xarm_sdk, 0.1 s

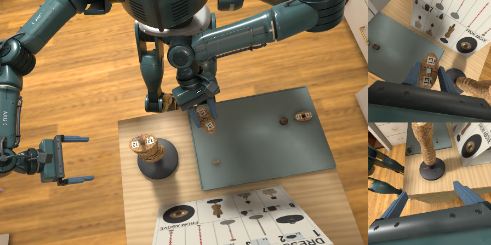R 563 -209 185, -21 67 -71, 96 30 0, 110. L 451 145 237, 48 27 -84, 50 -87 0, 42. Base. Camera 694 152 900, -33 -10 -94, -4 100 -9
right.set_servo_cartesian([563.4, -209.0, 184.8, -179.6, -44.8, 106.9])
right.set_gripper_position(850)
left.set_servo_cartesian([450.6, 144.8, 236.7, 179.8, -33.2, 29.9])
left.set_gripper_position(323)
base.move(0.0, 0.0, 0.0)

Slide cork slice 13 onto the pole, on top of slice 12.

left.set_servo_cartesian([460.5, 122.3, 265.3, 179.9, -33.2, 8.3])
left.set_gripper_position(277)
base.move(0.0, 0.1, 0.0)
